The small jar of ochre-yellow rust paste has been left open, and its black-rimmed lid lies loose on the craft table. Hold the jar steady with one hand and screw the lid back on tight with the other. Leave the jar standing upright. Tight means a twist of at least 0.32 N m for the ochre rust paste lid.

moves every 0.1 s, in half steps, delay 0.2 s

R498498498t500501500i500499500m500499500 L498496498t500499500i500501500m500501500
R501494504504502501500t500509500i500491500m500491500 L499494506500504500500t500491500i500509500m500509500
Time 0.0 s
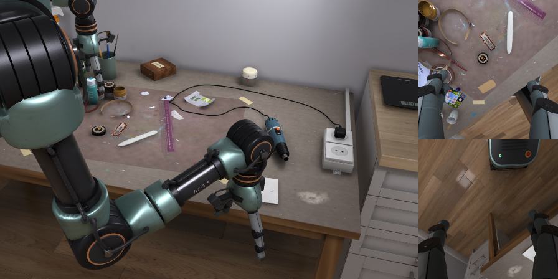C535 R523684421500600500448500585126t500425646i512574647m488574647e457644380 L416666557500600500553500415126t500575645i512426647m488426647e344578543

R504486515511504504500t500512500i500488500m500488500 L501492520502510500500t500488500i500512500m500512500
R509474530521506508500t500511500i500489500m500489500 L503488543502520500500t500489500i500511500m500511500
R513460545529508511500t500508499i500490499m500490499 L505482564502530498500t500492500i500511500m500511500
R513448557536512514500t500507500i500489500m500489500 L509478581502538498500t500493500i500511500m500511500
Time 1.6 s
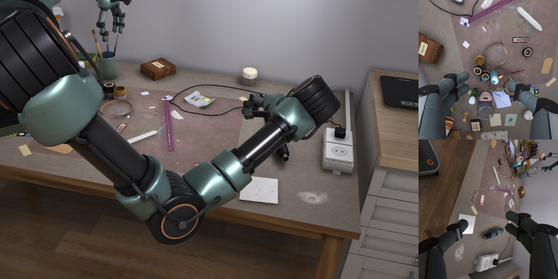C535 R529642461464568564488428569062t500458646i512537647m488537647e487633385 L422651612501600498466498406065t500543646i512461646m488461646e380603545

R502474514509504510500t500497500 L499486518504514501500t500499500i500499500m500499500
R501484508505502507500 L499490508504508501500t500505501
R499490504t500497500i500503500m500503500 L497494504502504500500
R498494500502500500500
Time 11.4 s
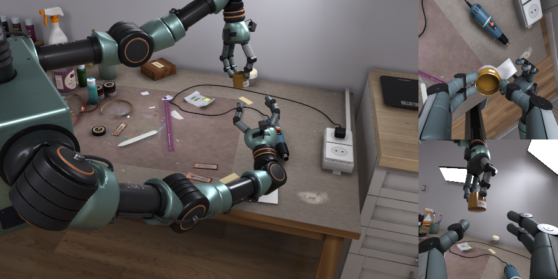C535 R538667526488461591598483506062t500460645i512539647m488539647e489664420 L528649542516597480568475431033t500526645i512476647m488475647e452619516

L520534455498488500500
L510538475
L504530489
L499516494500500500500
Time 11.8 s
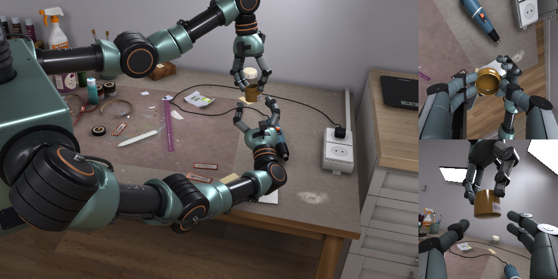C535 R538666526488461591598483506062t500460645i512539647m488539647e489664420 L535654529518597481576474441033t500526645i512476647m488475647e456622508

L497508495
L496502497
hold
hold
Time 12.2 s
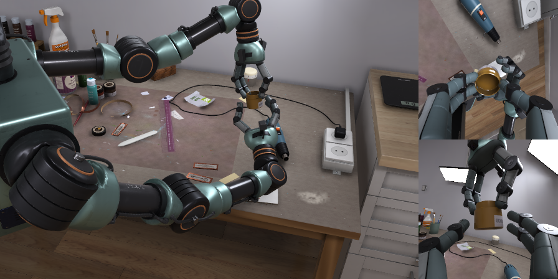C535 R538666526488461591598483506062t500460645i512539647m488539647e489664420 L536658528518597481577474441033t500526645i512476647m488475647e456625507

hold
L496496497
hold
R494494497
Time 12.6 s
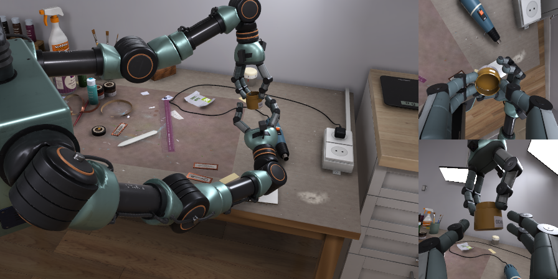C535 R538667526488461591598483506062t500460645i512539647m488539647e489664420 L536658528518597481577474441033t500526645i512476647m488475647e456625507

hold
hold
hold
R497496493t500505500i500495500m500495500
